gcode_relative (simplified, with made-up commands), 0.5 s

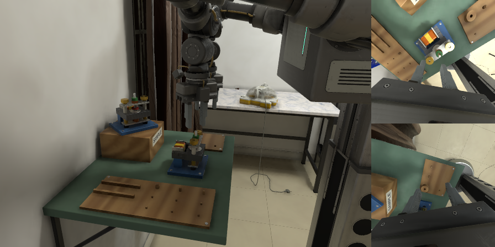R 380 -182 143, 0 0 -100, -92 -38 0, 60. L 404 61 163, 0 0 -100, -83 -56 0, 37. Base. Camera 365 804 435, 9 -93 -35, -99 -10 2

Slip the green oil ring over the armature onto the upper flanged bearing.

T2 G91 G1 X2.9 Y84.9 Z48.8 A0.3 B0.4 C0.0 S80.4
